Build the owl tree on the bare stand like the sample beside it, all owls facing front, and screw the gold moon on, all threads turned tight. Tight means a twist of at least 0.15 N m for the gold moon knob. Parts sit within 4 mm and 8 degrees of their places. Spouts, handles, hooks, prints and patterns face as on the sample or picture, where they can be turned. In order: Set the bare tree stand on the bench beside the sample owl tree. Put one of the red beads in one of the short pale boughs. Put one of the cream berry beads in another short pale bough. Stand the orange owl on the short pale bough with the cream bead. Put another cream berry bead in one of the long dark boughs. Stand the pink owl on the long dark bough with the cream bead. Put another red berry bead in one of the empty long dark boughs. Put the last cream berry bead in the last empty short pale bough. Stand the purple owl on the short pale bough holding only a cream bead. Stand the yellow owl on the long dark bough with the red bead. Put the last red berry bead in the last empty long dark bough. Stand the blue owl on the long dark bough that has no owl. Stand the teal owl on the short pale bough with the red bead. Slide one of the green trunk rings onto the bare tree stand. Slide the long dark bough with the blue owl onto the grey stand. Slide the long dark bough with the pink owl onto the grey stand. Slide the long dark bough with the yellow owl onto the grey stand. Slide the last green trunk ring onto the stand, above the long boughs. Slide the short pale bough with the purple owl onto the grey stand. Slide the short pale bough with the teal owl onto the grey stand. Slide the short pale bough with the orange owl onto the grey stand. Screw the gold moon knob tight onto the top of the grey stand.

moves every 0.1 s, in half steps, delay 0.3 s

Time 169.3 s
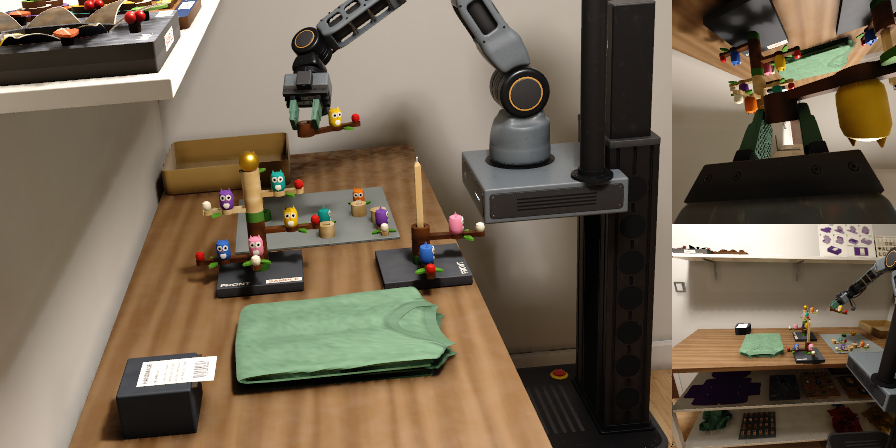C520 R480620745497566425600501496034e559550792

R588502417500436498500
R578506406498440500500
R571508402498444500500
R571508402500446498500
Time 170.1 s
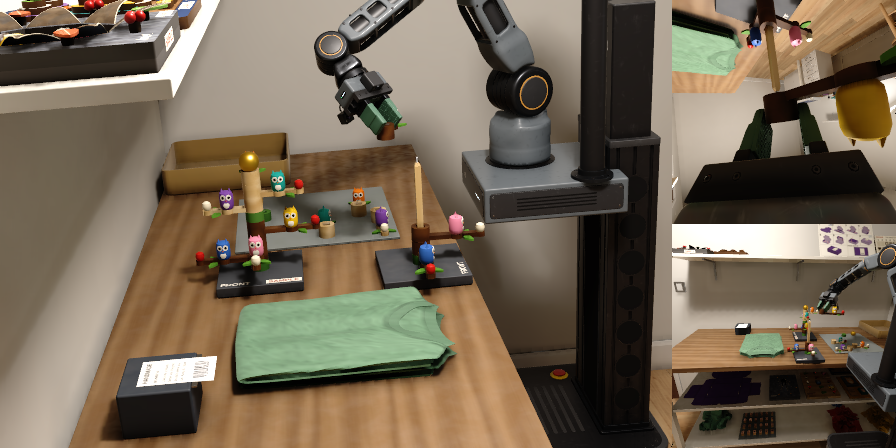C520 R520618713557566451565499576034e559553775

R517504472
R507500493500498498500
hold
R498500500500500500500
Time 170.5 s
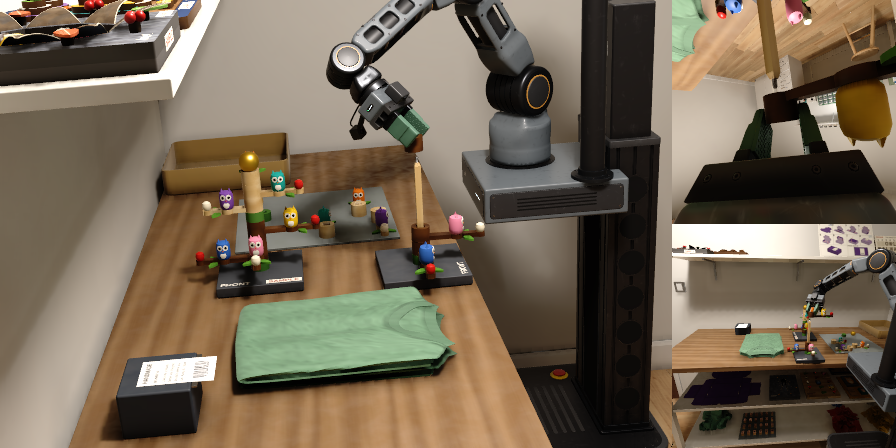C520 R530620698565566463550500587034e558556768

hold
hold
hold
R498512500
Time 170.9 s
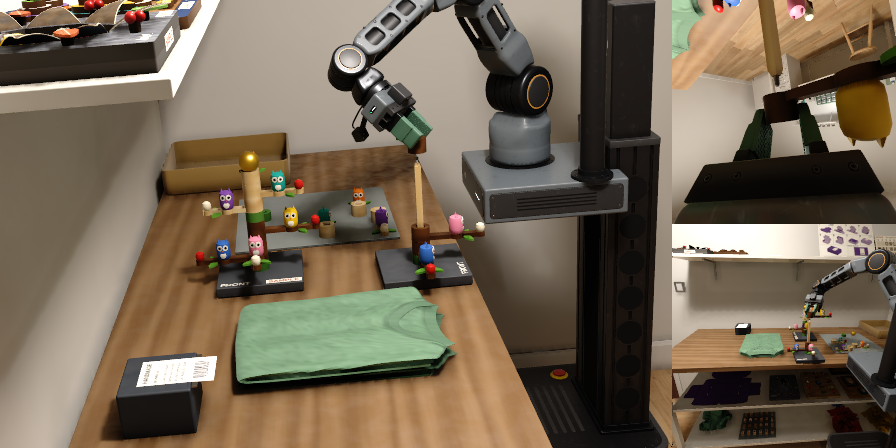C520 R531620698566566463549500587034e558556767

R496522501500502500500
R498526500
R500524502
R500524500
R498524500
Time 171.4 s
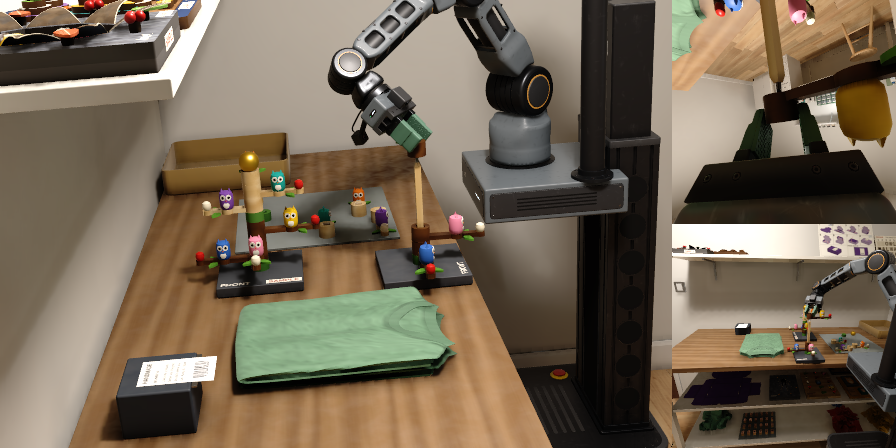C520 R530623698565565462550500587034e557557767

R500524500
R500524500
R500516500
R500508500
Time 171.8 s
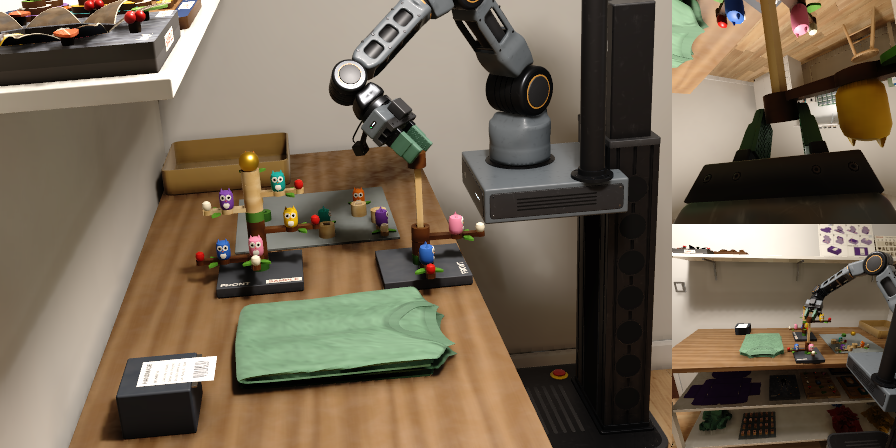C520 R530628698566565462550500587034e556558766

hold
hold
R498500500
hold
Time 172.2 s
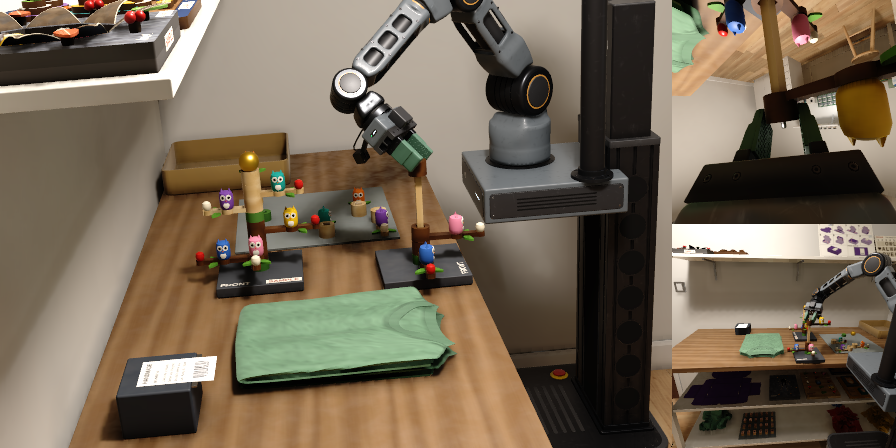C520 R530631698565566462550500587034e555559765

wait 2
R500530500
R500562500
R498584498
R498590500
R498580500
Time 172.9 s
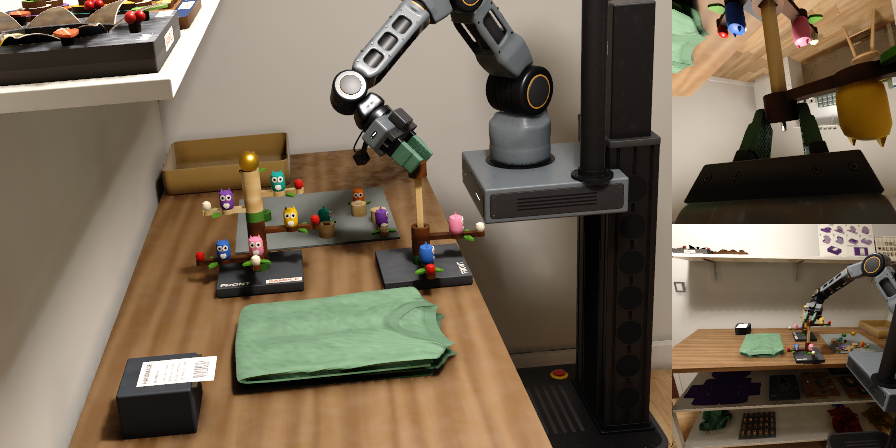C520 R530636698565566462550500587034e553561763

R498562500
R498540500
R498524500
R498510500
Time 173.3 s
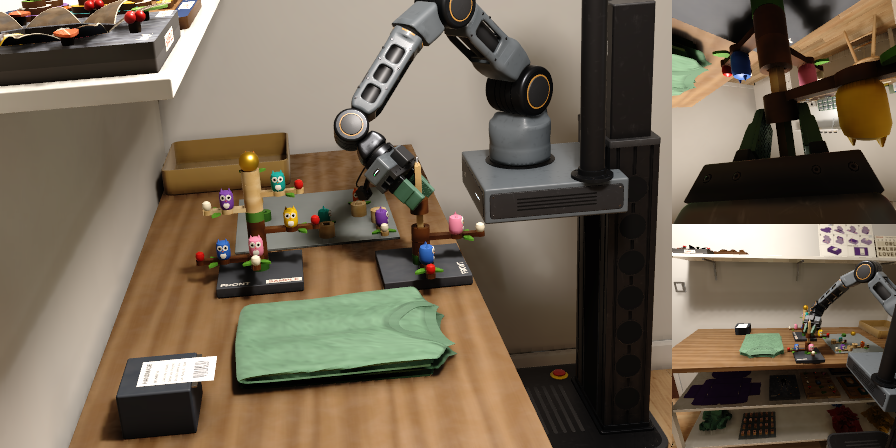C520 R530654698566565462550500587034e547568759

R498506500
hold
hold
R500506500500500502512
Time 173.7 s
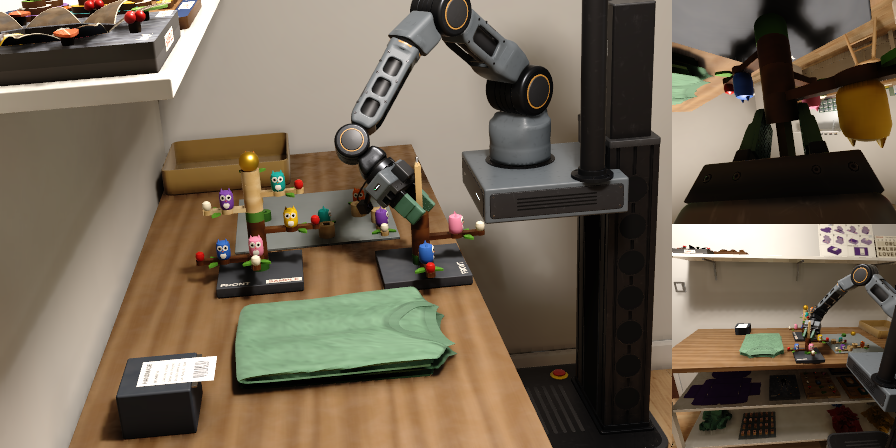C520 R530658698566565462550500587034e546569758

hold
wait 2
R500498500
hold
hold
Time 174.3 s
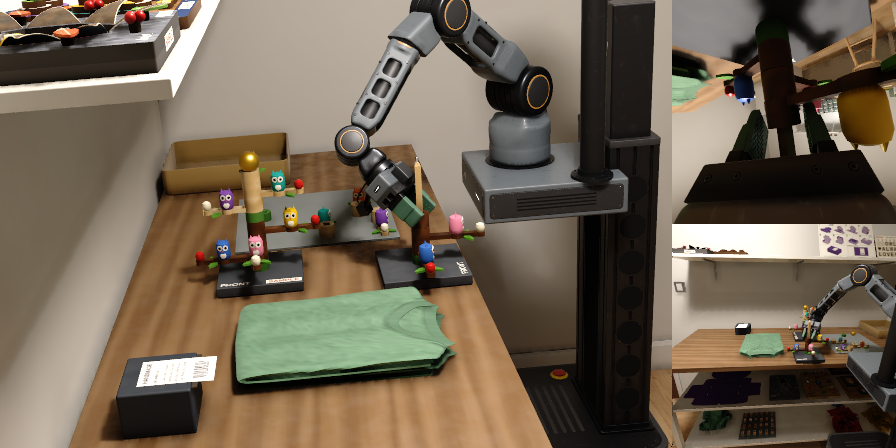C520 R530659698565566462550500587046e546570758

hold
R489466506500510500500
R475434517500522500500
R457430542500532500500
R439446564500540500500
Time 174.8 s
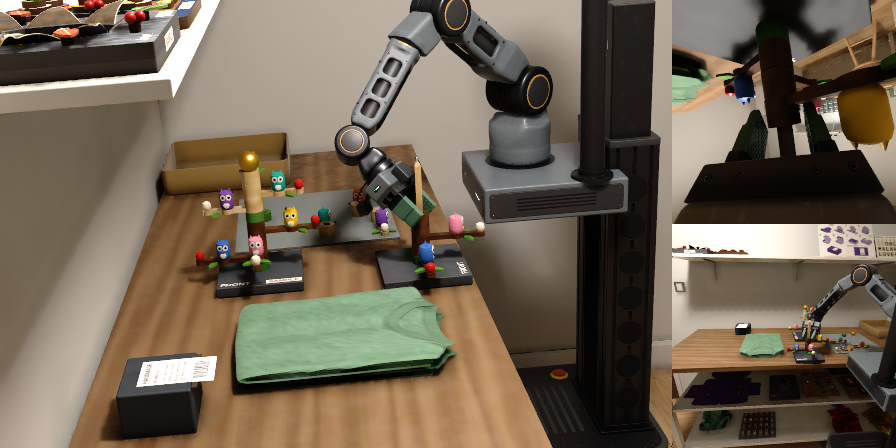C520 R530659698565566462550500587046e546569758

R429472580502548500500
R427498591502552500500
R428516593500556500500
R428526593500560502500
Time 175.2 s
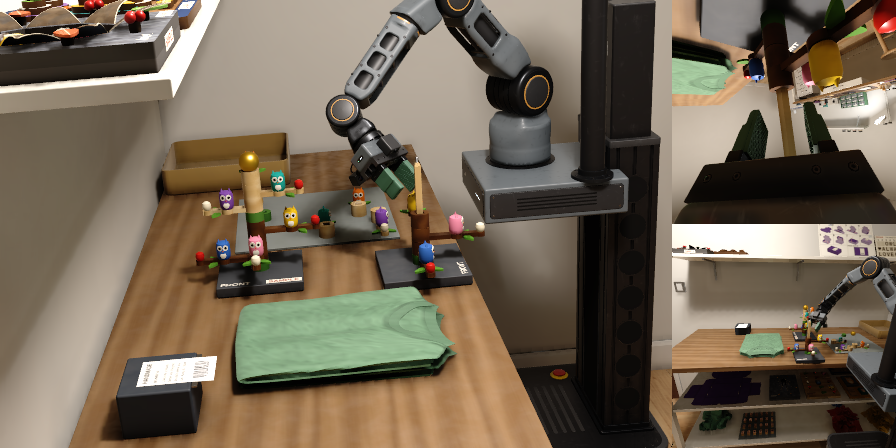C520 R519644709552566446572500569046e550559772

R427532591502564502500
R423532589502564500500
R419534590502566500500
R417534588502568500500
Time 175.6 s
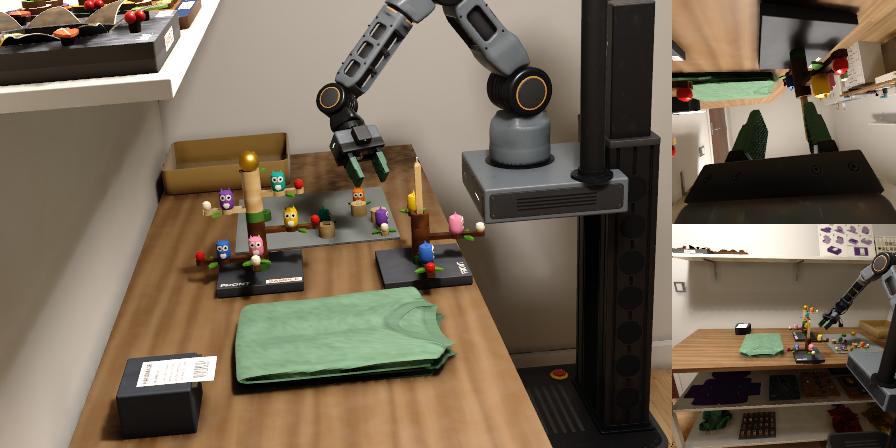C520 R503648729524566429595500532046e549556784

R414534587502568500500
R410536588504566499500
R408536586504564499500
R407534582502560502500
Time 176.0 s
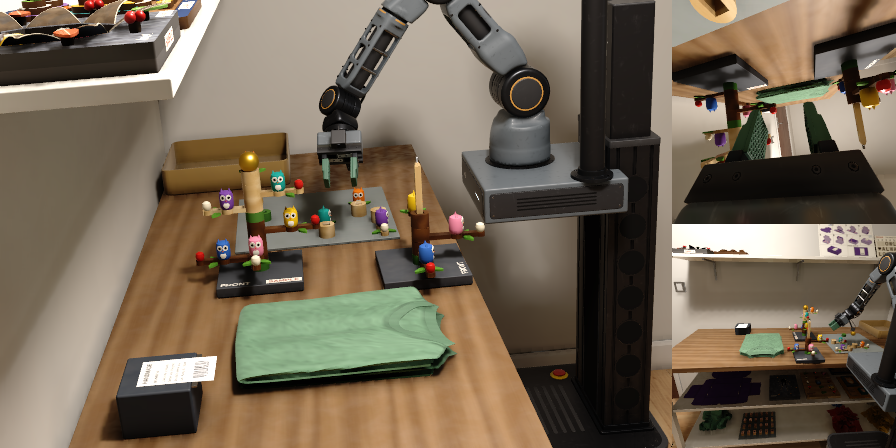C520 R485655749487567427598499481046e546558792

R407532580502556502500
R407534580502554500500
R407534578500548500500
R412532573500542500500
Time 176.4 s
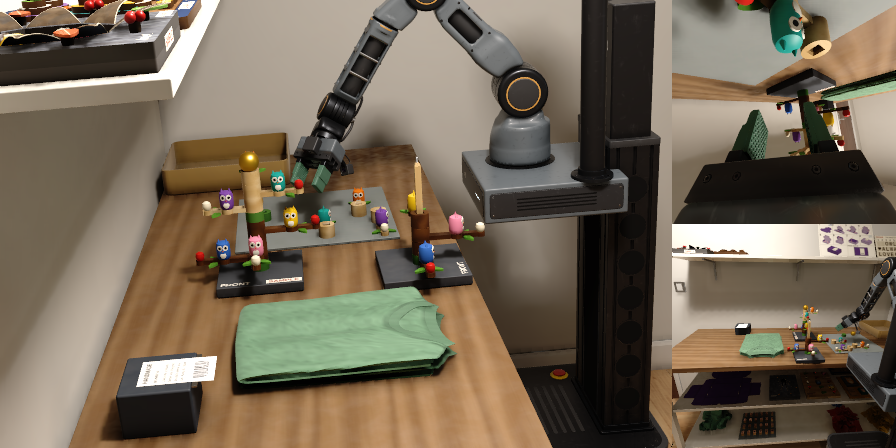C520 R465663768456568442579500439046e539563797

R427526558502530500500
R450516540502518500500
R475508519500510502500
hold
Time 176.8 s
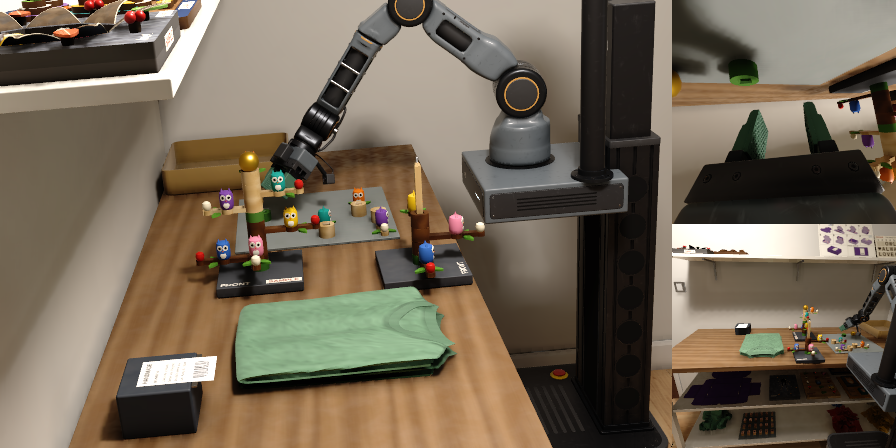C520 R446670784439569460554499416046e531572801

R498500498
hold
hold
hold
